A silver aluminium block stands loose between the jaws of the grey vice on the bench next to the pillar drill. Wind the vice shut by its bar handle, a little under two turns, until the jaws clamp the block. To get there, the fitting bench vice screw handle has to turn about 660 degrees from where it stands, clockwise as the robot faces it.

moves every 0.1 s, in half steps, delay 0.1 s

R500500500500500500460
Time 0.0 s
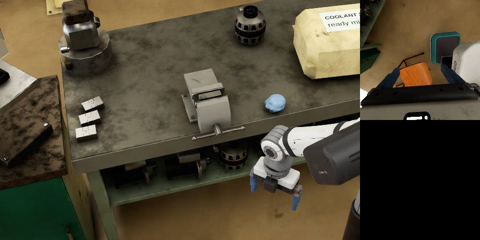C547 R545814462500600501585500447110e602704410

R499502503501498502460
R498504508502496503460
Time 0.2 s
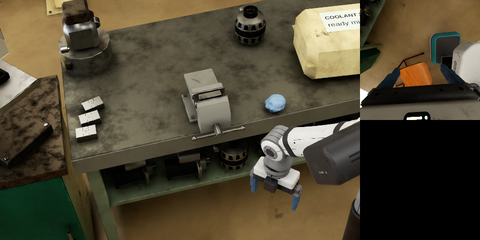C547 R544814463500600501585501448099e602704410

R497510521507494507460
R493518533512490511460
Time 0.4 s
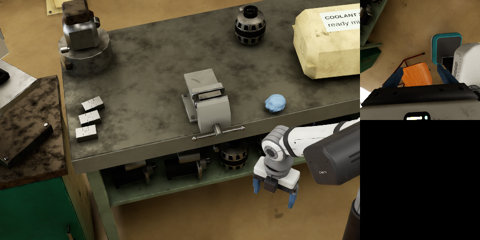C547 R544815465497600503586504449081e602704411

R490526544517484515460
R487530554522480517460
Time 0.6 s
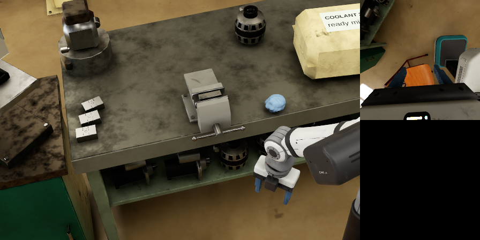C547 R543817468493600507588509453068e602704411

R486530561525478517460
R486530561527478516460
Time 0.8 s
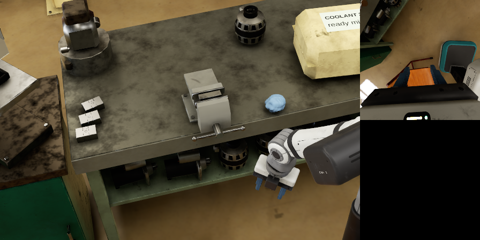C547 R542821476484597516591521464045e601705414

R486530561529480515460
R487530558529480512464
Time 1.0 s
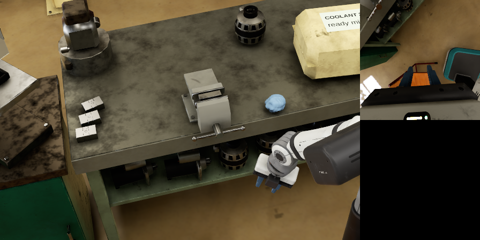C547 R540824482477594525592529473027e600706417

R487530558531480511500
R488528560533480510500
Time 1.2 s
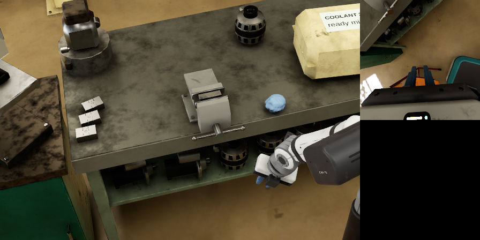C547 R539827488472590533592535484009e598707421

R489528557531480508500
R489528557532480506500
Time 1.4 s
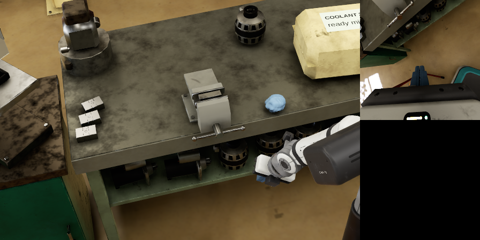C547 R538830493467586539592538493000e596708423

R490528559534482505500
R493526559535484504500
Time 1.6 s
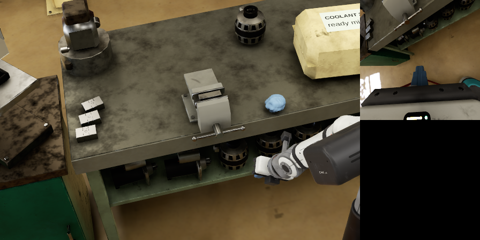C547 R536834501461579548591541507000e592712430

R491526558534484502500
R489526554534484502500
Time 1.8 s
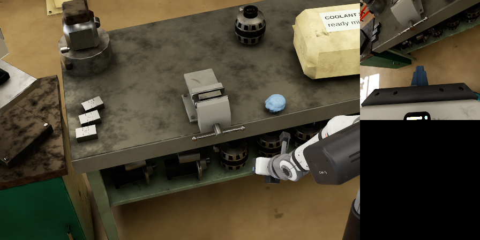C547 R535836507458572556590540518000e590715435

R489524554536486501500
R489524554537488498500
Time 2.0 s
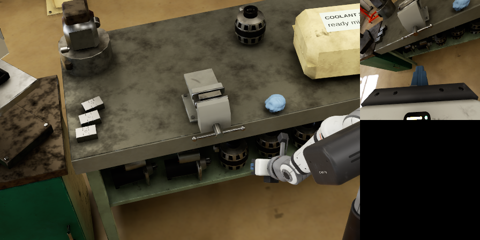C547 R534839513454564562589537528000e587720441

R489524554537488498500
R491524553537490498500
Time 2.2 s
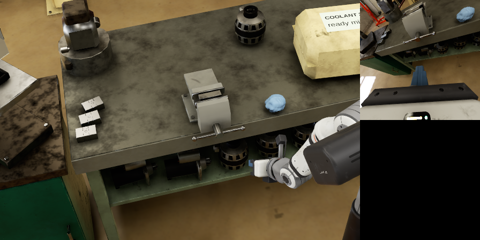C547 R533842519452555568588531536000e584725447

R493524552536490496500
R493524552537492495500
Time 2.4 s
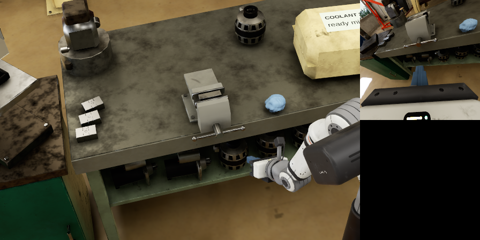C547 R532845525450547573587525543000e581731453

R491524553537494495500
R492524550536494494500
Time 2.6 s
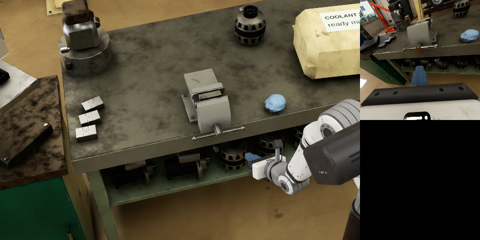C547 R531847530449537578586517548000e578738458

R493520545533494493500
R494516539530496495500
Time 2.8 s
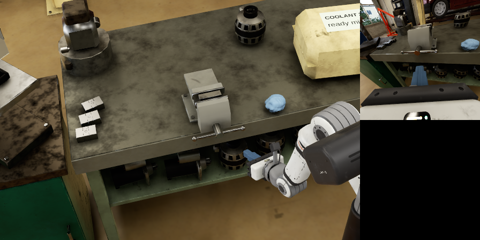C547 R530850535448529581585508552000e577745463

R495512529521498496500
R497508518512500497500
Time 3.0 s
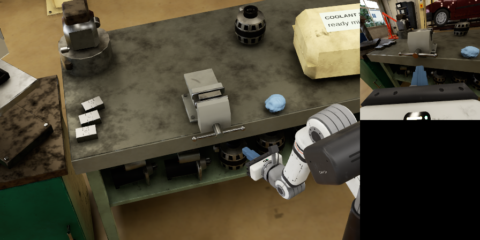C547 R530851539448522582585502553000e576750466

R500504507507500500500
R499502503504500500500
